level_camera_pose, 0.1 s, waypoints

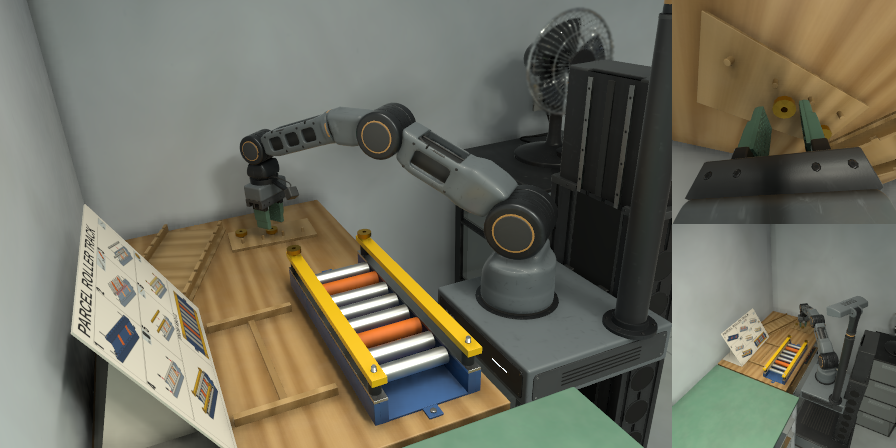R -207 571 1293, 1 100 0, -58 0 -82, 37. Base. Camera 616, -3 42 91, 100 8 0
R448643573501600500442500418037 B500500500

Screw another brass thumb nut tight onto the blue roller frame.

R448647573501600500442500418037
